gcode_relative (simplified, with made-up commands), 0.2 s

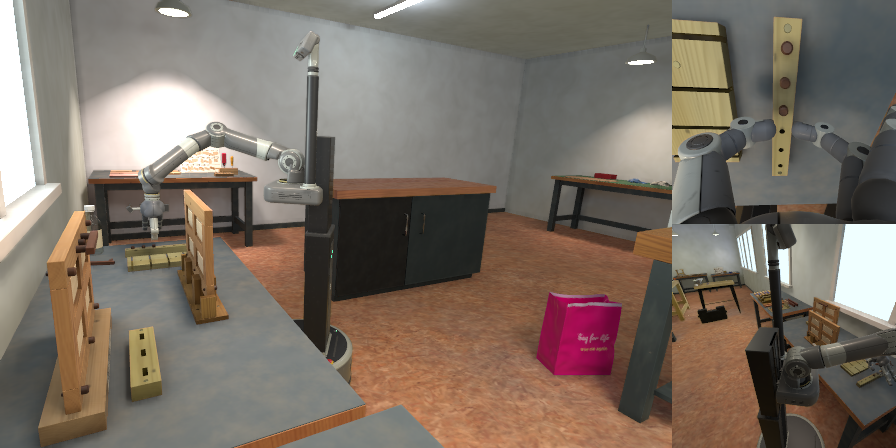R 612 334 78, 3 -3 -100, 55 -83 4, 17, tips 0 -22 157, 30 125 157, 0 19 160, -30 125 157. Base. Camera -348 1955 567, 9 -97 -22, -99 -10 5

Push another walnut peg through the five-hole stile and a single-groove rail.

G91 G1 X3.8 Y-1.9 Z-4.8 A-0.3 B0.7 C-0.5 S17.7
